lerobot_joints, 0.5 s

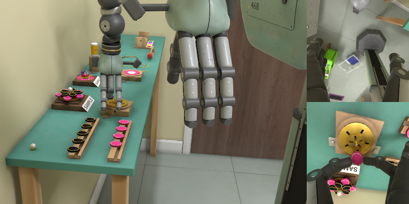R joints 101 64 -123 115 -66 -8 51, 437 -358 53, 4 -2 -100, 5 100 -2, 18, tips 0 -20 129, 23 93 137, 0 16 130, -23 93 137. L joints -21 137 34 131 -62 34 -108, 404 268 311, 0 0 -100, 0 -100 0, 126, tips 0 76 145, 23 -74 147, 0 -74 147, -23 -74 147. Torso joints 797. Base. Camera 570 704 488, -24 -89 -39, -97 24 4
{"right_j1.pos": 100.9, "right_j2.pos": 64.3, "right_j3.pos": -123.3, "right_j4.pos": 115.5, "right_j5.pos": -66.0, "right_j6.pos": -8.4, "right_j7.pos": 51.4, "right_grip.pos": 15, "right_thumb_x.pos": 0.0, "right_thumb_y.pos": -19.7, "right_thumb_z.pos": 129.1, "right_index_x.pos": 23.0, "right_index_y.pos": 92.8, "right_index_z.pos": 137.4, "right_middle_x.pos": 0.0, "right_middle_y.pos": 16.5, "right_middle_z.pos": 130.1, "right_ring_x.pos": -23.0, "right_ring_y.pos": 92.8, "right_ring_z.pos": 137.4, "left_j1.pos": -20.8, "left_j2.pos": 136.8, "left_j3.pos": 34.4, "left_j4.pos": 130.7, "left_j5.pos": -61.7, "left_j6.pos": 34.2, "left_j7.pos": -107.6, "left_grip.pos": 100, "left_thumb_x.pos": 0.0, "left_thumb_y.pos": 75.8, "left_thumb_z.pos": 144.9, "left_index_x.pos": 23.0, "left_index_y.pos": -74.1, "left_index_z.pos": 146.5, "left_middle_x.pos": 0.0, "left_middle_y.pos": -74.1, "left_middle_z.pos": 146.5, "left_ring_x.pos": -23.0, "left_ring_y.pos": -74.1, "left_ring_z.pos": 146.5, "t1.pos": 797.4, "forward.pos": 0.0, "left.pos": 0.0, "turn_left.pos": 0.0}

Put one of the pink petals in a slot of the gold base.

{"right_j1.pos": 100.0, "right_j2.pos": 64.1, "right_j3.pos": -123.6, "right_j4.pos": 115.0, "right_j5.pos": -65.2, "right_j6.pos": -9.1, "right_j7.pos": 51.2, "right_grip.pos": 3, "right_thumb_x.pos": 0.0, "right_thumb_y.pos": -17.8, "right_thumb_z.pos": 127.9, "right_index_x.pos": 23.0, "right_index_y.pos": 92.8, "right_index_z.pos": 137.6, "right_middle_x.pos": 0.0, "right_middle_y.pos": 13.6, "right_middle_z.pos": 128.5, "right_ring_x.pos": -23.0, "right_ring_y.pos": 92.8, "right_ring_z.pos": 137.6, "left_j1.pos": -20.7, "left_j2.pos": 136.8, "left_j3.pos": 34.4, "left_j4.pos": 130.6, "left_j5.pos": -61.7, "left_j6.pos": 34.2, "left_j7.pos": -107.6, "left_grip.pos": 100, "left_thumb_x.pos": 0.0, "left_thumb_y.pos": 75.8, "left_thumb_z.pos": 144.9, "left_index_x.pos": 23.0, "left_index_y.pos": -74.1, "left_index_z.pos": 146.5, "left_middle_x.pos": 0.0, "left_middle_y.pos": -74.1, "left_middle_z.pos": 146.5, "left_ring_x.pos": -23.0, "left_ring_y.pos": -74.1, "left_ring_z.pos": 146.5, "t1.pos": 797.2, "forward.pos": 0.1, "left.pos": 0.0, "turn_left.pos": 0.0}
